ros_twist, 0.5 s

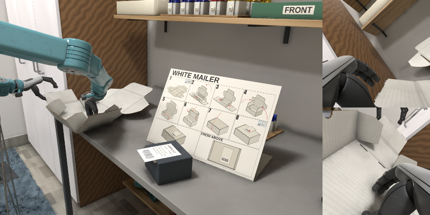R 508 -29 817, 5 1 -100, 5 100 1, 47, tips 15 20 124, 21 79 125, 4 84 125. L 415 242 891, 70 4 -71, -69 -22 -69, 61, tips 15 -8 124, 21 -84 126, 4 -84 126. Base. Camera 27 -1091 1269, 60 73 -33, 77 -63 2

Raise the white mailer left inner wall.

right_twist: {linear: {x: 0.000, y: 0.000, z: -0.001}, angular: {x: 0.00, y: 0.00, z: 0.00}}
right_gripper: {position: 0.058}
right_thumb: {thumb_x: 0.000, thumb_y: 0.000, thumb_z: 0.000}
right_index: {index_x: 0.000, index_y: 0.000, index_z: 0.000}
right_middle: {middle_x: 0.000, middle_y: 0.000, middle_z: 0.000}
left_twist: {linear: {x: 0.042, y: -0.142, z: 0.114}, angular: {x: -0.06, y: 0.24, z: 0.04}}
left_gripper: {position: 0.058}
left_thumb: {thumb_x: 0.001, thumb_y: -0.003, thumb_z: 0.001}
left_index: {index_x: 0.000, index_y: 0.000, index_z: 0.000}
left_middle: {middle_x: 0.000, middle_y: 0.000, middle_z: 0.000}
cmd_vel: {linear: {x: 0.000, y: 0.000}, angular: {z: 0.000}}
